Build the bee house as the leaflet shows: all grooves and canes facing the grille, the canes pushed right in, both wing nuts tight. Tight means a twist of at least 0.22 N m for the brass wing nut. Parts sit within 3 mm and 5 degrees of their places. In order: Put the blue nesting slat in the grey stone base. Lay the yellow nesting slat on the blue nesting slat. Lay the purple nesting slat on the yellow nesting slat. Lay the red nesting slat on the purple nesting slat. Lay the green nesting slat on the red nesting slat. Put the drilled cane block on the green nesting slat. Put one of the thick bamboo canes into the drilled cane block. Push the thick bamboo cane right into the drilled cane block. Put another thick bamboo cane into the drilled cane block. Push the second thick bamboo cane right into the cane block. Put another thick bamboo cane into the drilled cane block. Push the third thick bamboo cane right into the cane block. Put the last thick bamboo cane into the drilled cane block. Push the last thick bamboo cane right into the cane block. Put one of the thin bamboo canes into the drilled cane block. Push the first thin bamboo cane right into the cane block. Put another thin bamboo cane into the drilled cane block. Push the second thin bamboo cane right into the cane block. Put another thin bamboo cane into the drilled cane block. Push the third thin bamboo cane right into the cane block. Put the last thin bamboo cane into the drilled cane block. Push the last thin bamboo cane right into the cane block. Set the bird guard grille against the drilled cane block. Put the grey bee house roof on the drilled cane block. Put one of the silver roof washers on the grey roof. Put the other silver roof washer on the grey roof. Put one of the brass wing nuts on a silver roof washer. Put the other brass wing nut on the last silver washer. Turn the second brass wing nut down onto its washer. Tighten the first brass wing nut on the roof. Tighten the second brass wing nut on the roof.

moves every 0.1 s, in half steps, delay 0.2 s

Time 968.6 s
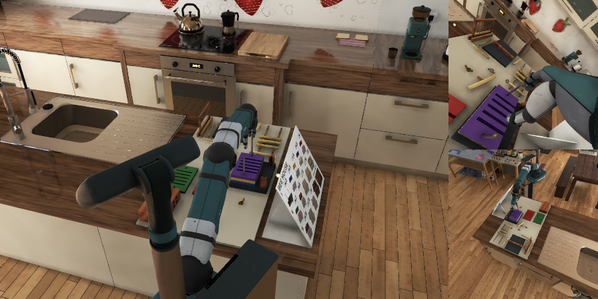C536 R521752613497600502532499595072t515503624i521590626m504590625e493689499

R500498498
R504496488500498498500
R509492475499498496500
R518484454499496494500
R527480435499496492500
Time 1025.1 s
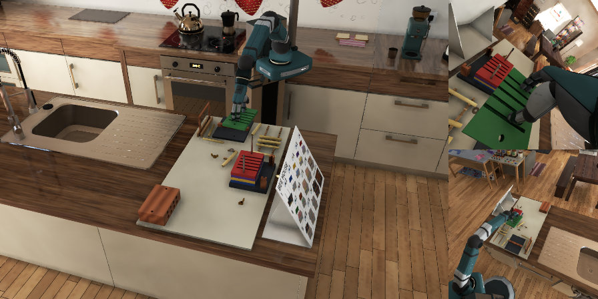C536 R514747658502600498458499409063t514506624i521583625m505586625e555676767

B500500430
B501500436
B501500443
R502498498 B500500451
B500500460
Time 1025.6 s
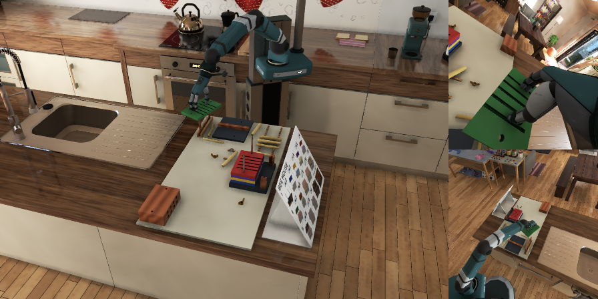C536 R467747681502600497435499424063t514506624i521583625m505586625e536676774

R502498502 B501500471
R502500498 B501500481
B501500490
R502498500 B507500490
R502498500 B521499477
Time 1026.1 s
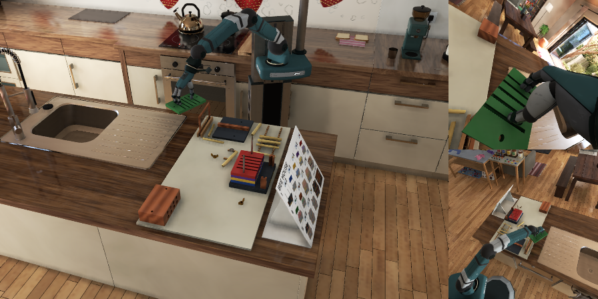C536 R447747696501600497425499434063t514506624i521583625m505586625e528676780

R501500496 B537499459
R497506494 B547498447
R496504497 B549497444
B543497449
B530498466
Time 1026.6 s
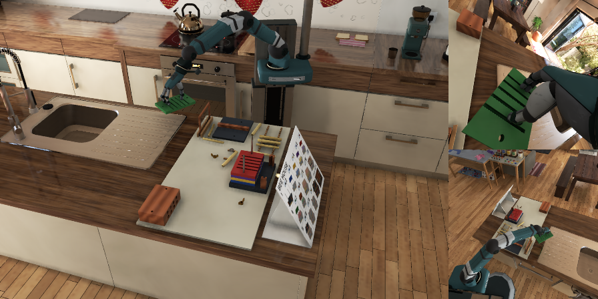C536 R431748696501600497417499444063t514506624i521583625m505586625e523676771

R502496502 B514499485
R504494503
hold
hold
hold
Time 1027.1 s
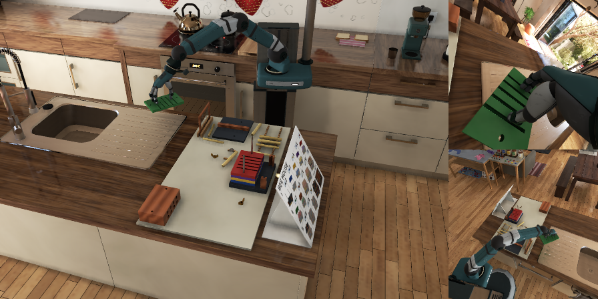C536 R420747699501600496413499451063t514506624i521583625m505586625e516676763

hold
hold
R511498493500498500500 B500500500
R523500481500496500500
R543500463500492500500
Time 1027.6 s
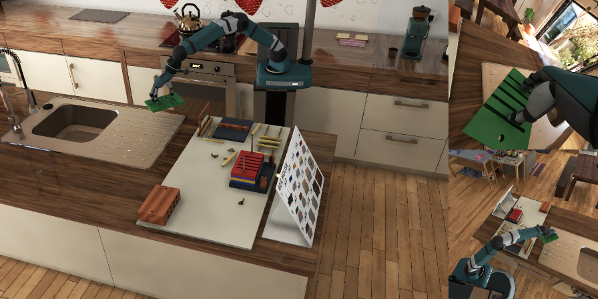C536 R420747698500600496413499451063t514506624i521583625m505586625e516676763

R561500450500488500500
R575498437500484500500
R582498430500482500500
R585498427500482500500
R585498427500482498500
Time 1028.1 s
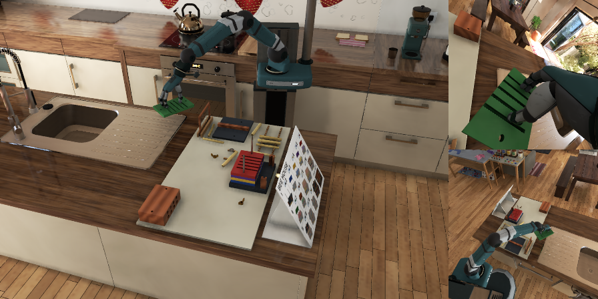C536 R435747686500600496419498442063t514506624i521583625m505586625e522672761

R585500427500482498500
R587500427500482500500
R587498427500482500500
R587498427500482500500
R587500425500482500500
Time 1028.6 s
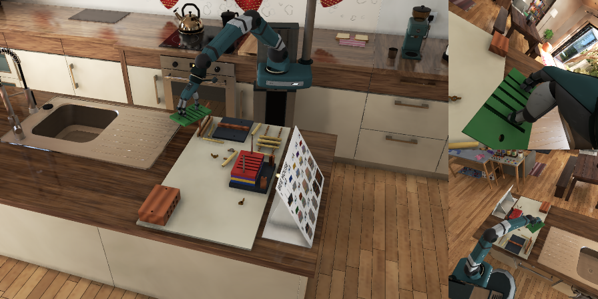C536 R457747667501600497430499429063t514506624i521583625m505586625e531670755

R587500425500482500500
R587498427500482500500
R586498429500482500500
R587500427498484500500
R587500427498484500500
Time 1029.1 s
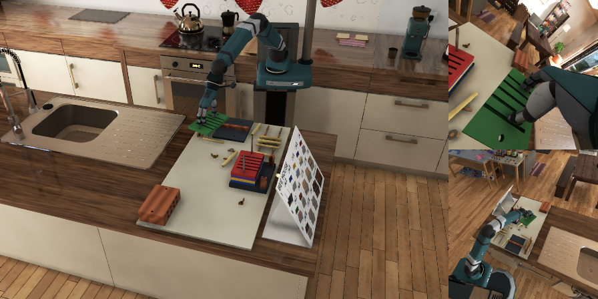C536 R480747647502600498443499418063t514506624i521583625m505586625e538671747

R587498427500484500500
R587498427500482500500
R587500427500484500500
R586500429500484500500
R582500432498486500500
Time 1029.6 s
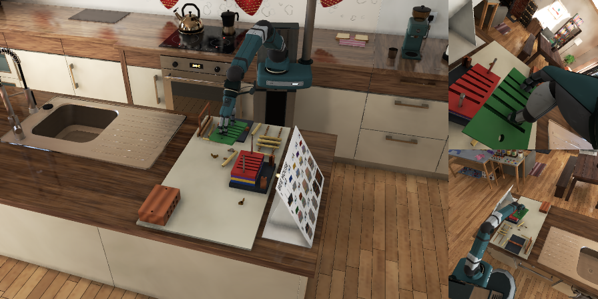C536 R500747630502600498456499410063t514506624i521583625m505586625e544677738

R573502441498488500500
R554506457500490500500
R534508472500494500500
R516512486
R507514495
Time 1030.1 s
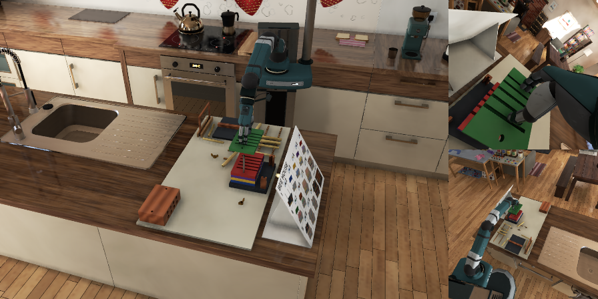C536 R520748613502600498468499405063t514506624i521583625m505586625e550688728

R504510499
hold
hold
hold
R496500501
R494502499498500502500
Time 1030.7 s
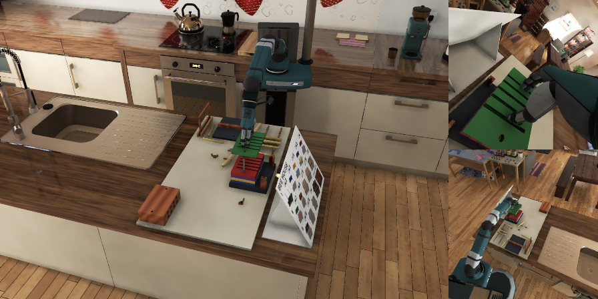C536 R522751612503600498468499405063t514506624i521583625m505586625e550690726

R496502499
R500500500500500500500
hold
hold
R500500502
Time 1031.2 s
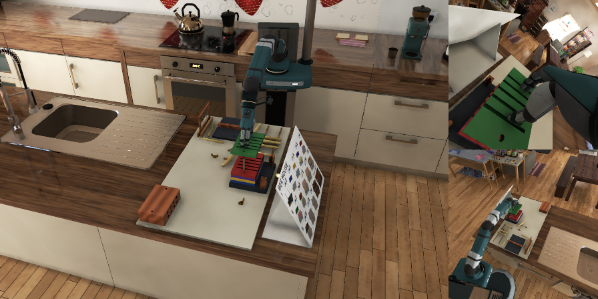C536 R521751612502600497468498405063t514506624i521583625m505586625e550690726

R500508502e500508500
R500516500e500518500
R500520500e500522500
R500510500
hold
hold
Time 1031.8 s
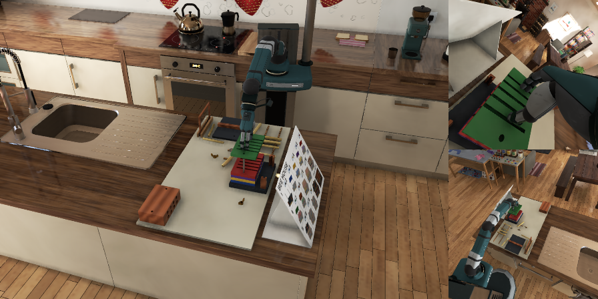C536 R521754612502600497468498405063t514506624i521583625m505586625e550693726

hold
R500502500
R500508500e500508500
R500522500e500522500
R500536500e500536500
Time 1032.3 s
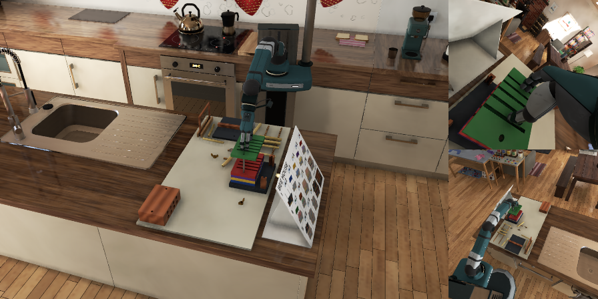C536 R521755612502600497468498405063t514506624i521583625m505586625e550693726

R500548500e500542500
R500548500e500542500
R500542502e500540500
R500538502e500540500
R500540500e500542500
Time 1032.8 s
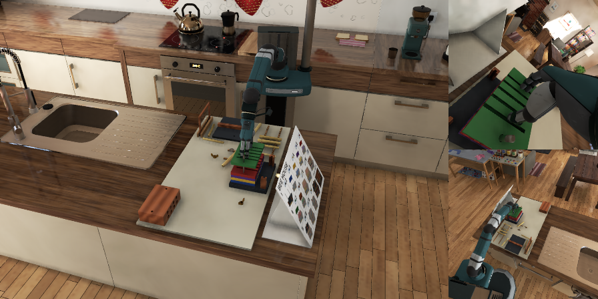C536 R521765612502600497468498405063t514506624i521583625m505586625e550702726

R500538500e500542500
R500530500e500540502
Re500524502
hold
R500500500
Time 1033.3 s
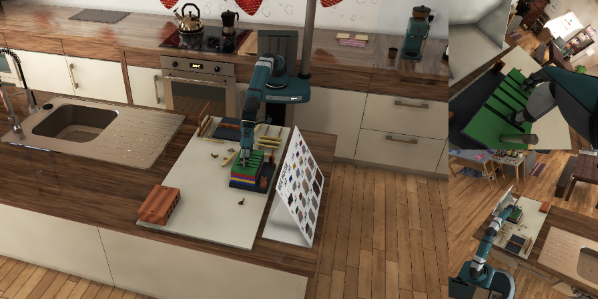C536 R521776612502600497468498405063t514506624i521582625m505586625e550713726

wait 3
Rt502517499i500491499m500495499
Rt501507500i500499500m499500500
R500500500t501499500i500506500m499504500
Rt501497500i500507500
Rt500496500m500503500
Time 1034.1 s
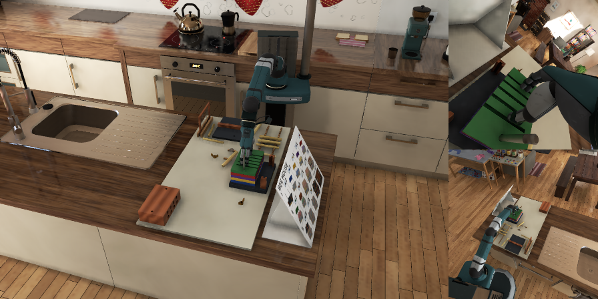C536 R521776612502600497468498405063t515507624i521583625m504586625e550714726

Rt500497500
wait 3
R500498500
R500486500e500486500
R500470500e500468500
R500456500e500456500
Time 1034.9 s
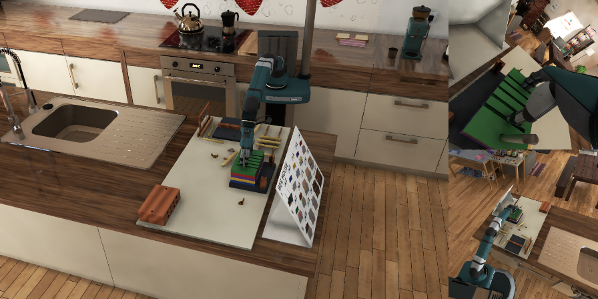C536 R521776612502600497468498405071t515504624i521590625m504590625e550714726

R500448500e500454500
R500446500e500454502
R500450500e500456502
R500456500e500458500
R500460500e500458500
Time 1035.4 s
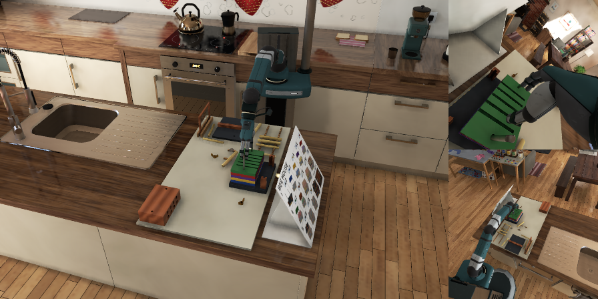C536 R521765612502600497468498405071t515503624i521590625m504590625e550703726

R500460500e500458500
R500464500e500458500
R500476500e500466500
hold
hold
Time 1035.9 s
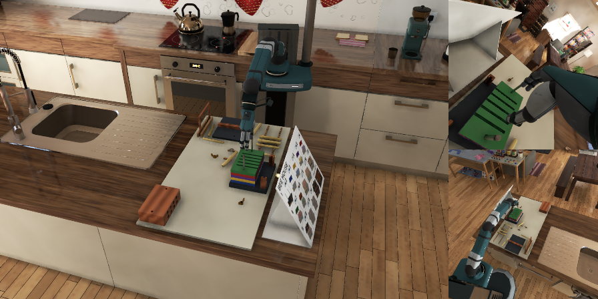C536 R521753612502600497468498405071t515503624i521590625m504590625e550692726

hold
hold
hold
Ri500501500
Rt500492500i500510498m500505499
Rt499479496i500524492m500518495
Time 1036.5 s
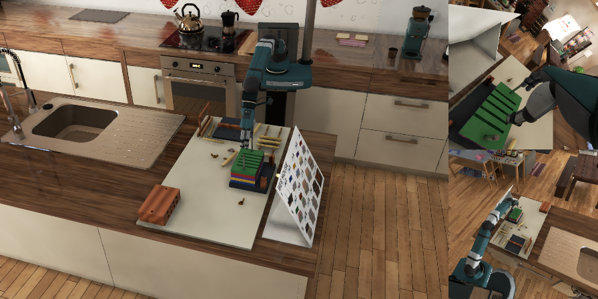C536 R521752612502600497468498405071t515503624i521590625m504590625e550690726

Rt499469489i500529488m500530489
Rt501472485i500525486m500530487
Rt500481486i500518489
Ri500510493m500512492
Rt500496496m500506496
